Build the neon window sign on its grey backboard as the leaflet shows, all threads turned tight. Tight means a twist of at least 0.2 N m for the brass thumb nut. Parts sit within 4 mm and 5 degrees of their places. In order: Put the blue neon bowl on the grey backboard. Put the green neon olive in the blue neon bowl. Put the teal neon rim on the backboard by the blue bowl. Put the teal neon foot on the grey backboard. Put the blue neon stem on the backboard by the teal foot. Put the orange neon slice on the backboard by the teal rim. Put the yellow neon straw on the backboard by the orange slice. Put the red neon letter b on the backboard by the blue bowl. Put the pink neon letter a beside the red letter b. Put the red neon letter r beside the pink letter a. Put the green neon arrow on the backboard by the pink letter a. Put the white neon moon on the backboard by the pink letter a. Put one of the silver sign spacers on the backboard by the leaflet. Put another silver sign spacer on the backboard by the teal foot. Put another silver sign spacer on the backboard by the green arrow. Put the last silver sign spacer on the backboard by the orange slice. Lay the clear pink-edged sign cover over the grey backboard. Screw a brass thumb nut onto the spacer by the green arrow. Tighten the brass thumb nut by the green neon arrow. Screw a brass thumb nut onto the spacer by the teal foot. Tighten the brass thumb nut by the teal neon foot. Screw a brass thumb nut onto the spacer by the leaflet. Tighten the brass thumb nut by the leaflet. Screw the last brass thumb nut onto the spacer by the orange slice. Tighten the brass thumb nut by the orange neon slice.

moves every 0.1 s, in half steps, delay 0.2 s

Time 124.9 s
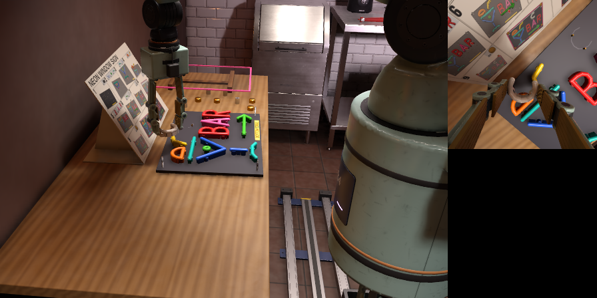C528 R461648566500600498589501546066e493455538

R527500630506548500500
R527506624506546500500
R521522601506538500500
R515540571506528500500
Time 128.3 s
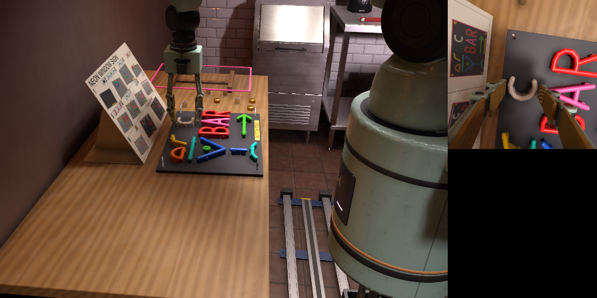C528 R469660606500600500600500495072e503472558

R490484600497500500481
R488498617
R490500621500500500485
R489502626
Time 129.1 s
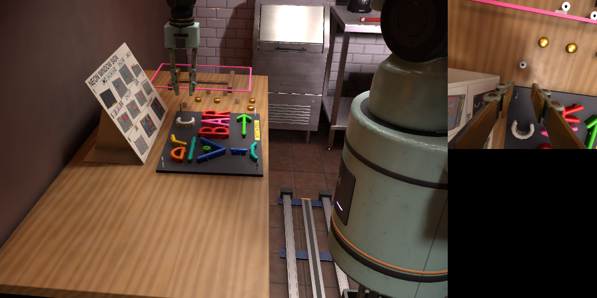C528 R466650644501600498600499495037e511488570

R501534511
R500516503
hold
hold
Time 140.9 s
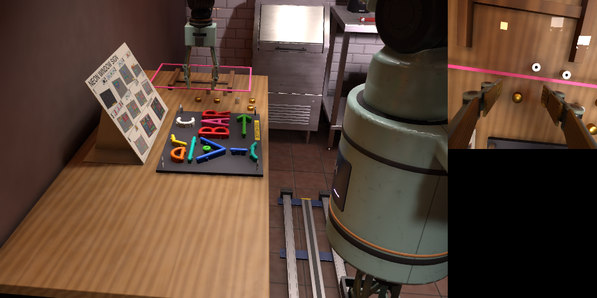C528 R480659678500600499600500492087e522506592

R499514502
R499526502
R499530507
R500520516
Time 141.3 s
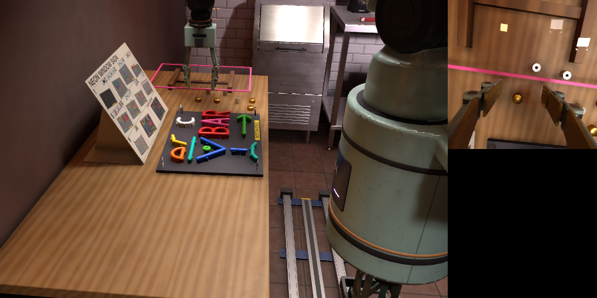C528 R480660678500600500600500492087e522508592

R502508525
R504506532
R503504540
R501502541
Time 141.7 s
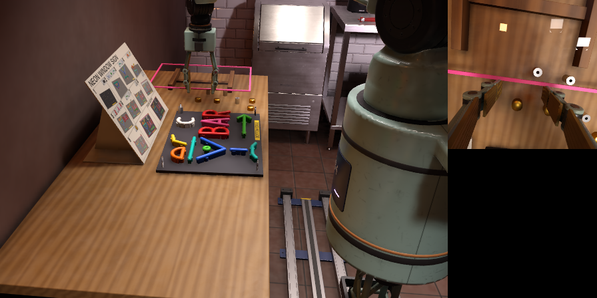C528 R480663682500600499600500492087e523515594

R501502538
R501502533
R501498517
R500494503
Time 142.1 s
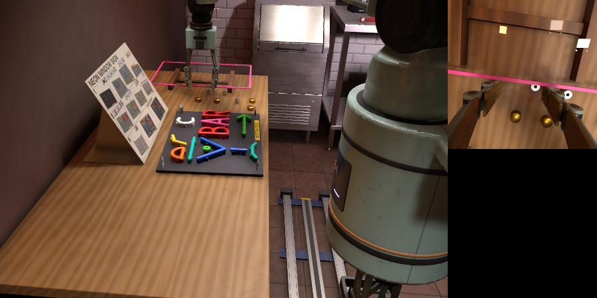C528 R481664690500600499600500492087e524525596

hold
hold
hold
hold
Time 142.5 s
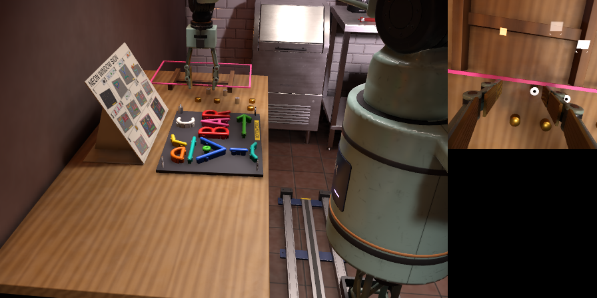C528 R481663691500600500600500492087e524524596

hold
hold
R500490500
R500476500
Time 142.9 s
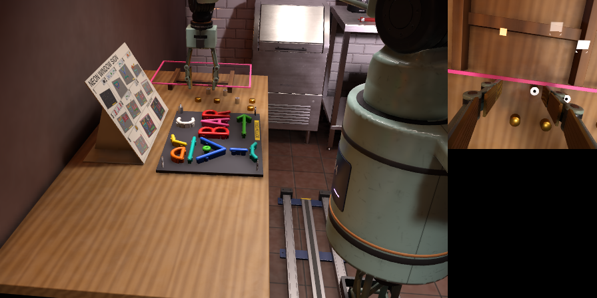C528 R481663691500600500600500492087e524523596

R499456502
R500446500
R500452500
R500464500
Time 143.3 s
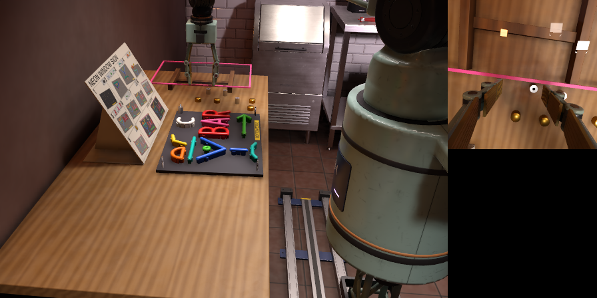C528 R481655691500600501600500492087e525516595

R500484500
hold
hold
R500500500
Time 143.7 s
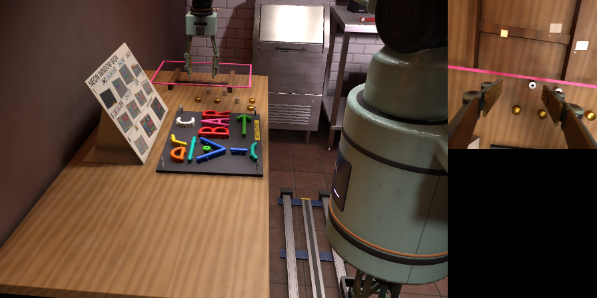C528 R481650691500600500600500492087e525513594

B500501500
B501509500
B501520500
B500528500
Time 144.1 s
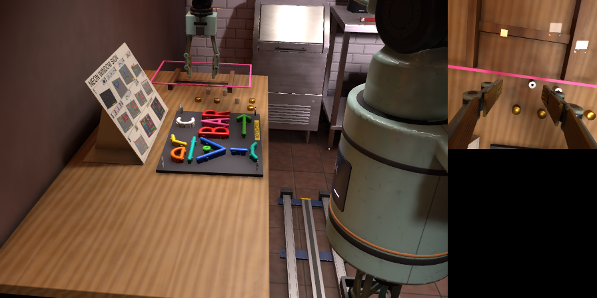C528 R481650690500600500600500492087e525513594

B499524500
B500512500
hold
hold
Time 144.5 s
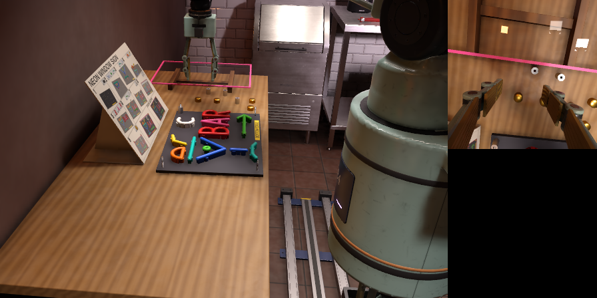C528 R480650680500600500600500492087e524513585

hold
hold
hold
hold
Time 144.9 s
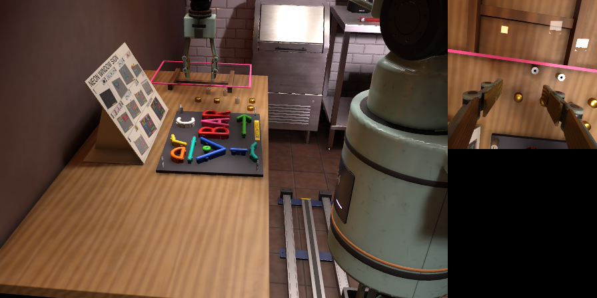C528 R480650681500600500600500492087e524513584

R506502505500500500491
R512506513500498500472
R520510520
R524514524500498500465
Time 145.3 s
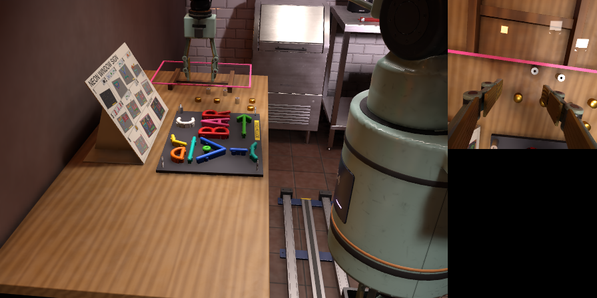C528 R480650681500600500600500493082e524513585

R527520526
R525524527500498500490
R515528519
R509528511
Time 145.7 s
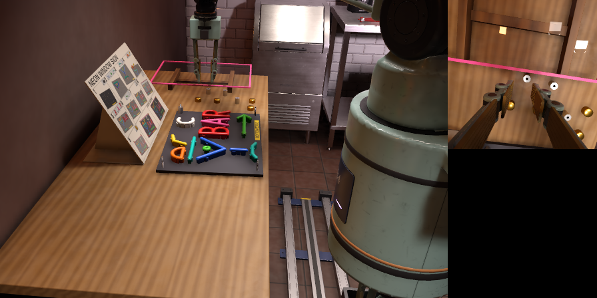C528 R486654687500600499600500494037e528523588

R505518504
hold
hold
hold
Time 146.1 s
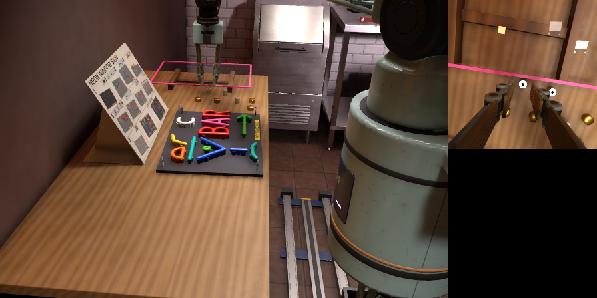C528 R488658689500600499600500494037e529528588

hold
hold
R500516500
R502532501
R502544501
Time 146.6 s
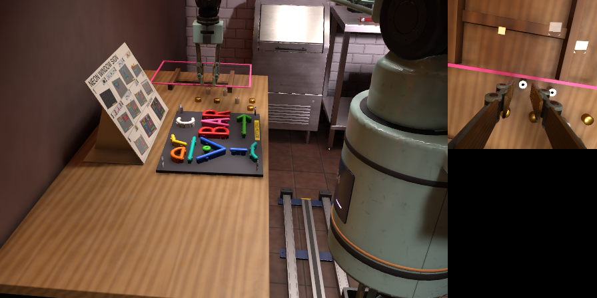C528 R488658689500600500600500494037e529527588

R502540501
R500526500
R500510500
hold
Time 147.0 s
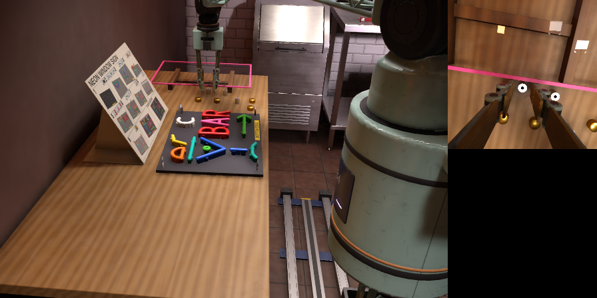C528 R488666689501600499600499494037e529536589

R500500500502500501471
hold
hold
hold
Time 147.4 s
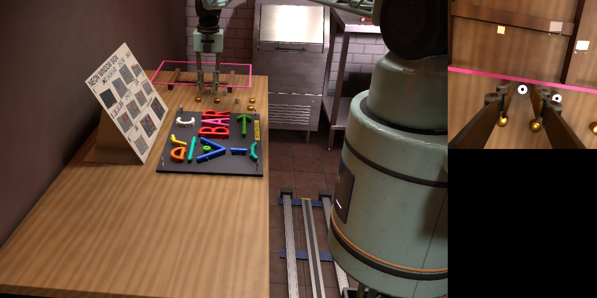C528 R488667689500600500600500494036e529535589

hold
hold
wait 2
R500486500
R500468500
